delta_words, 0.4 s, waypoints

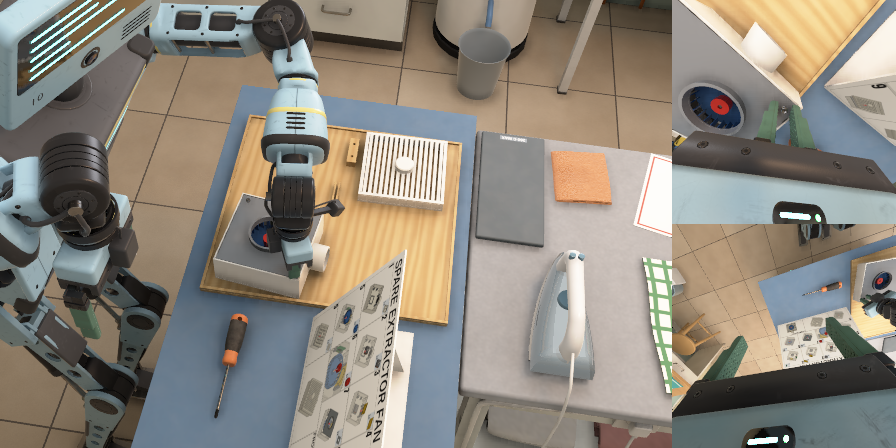R -242 904 581, 0 100 0, 21 0 98, 110. L -29 1347 922, -1 100 1, 25 1 -97, 18. Base. Camera 1434, 3 80 60, 100 -4 0

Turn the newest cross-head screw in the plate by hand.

R right 0 L up 1 ccw 45 close 18 B500500500
